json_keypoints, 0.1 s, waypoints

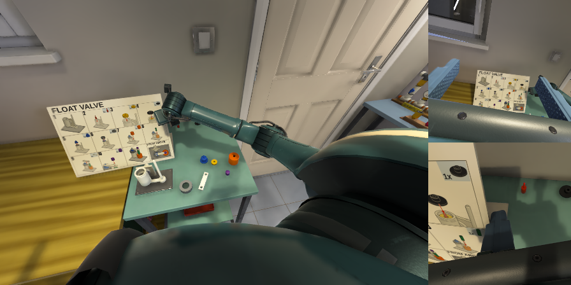R 647 -135 145, 70 2 -71, 3 -100 0, 0. L 285 354 565, 92 -39 -7, -39 -92 -1, 110. Base. Head -30 45. Camera 99 -41 534, 61 -35 -71, -50 -86 0
{"right": {"points": [562.6, -136.9, 229.9, 646.6, -124.8, 144.5, 647.2, -144.8, 144.5]}, "left": {"points": [175.0, 400.8, 573.0, 260.1, 294.5, 564.2, 310.6, 414.3, 565.0]}, "base": [0.0, 0.0, 0.000], "head": [-0.528, 0.793]}

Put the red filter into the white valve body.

{"right": {"points": [568.5, -116.2, 229.0, 653.1, -103.4, 144.3, 653.8, -123.5, 144.2]}, "left": {"points": [175.3, 401.1, 572.8, 260.3, 294.7, 564.1, 310.9, 414.5, 564.8]}, "base": [0.4, 0.3, 0.000], "head": [-0.526, 0.791]}
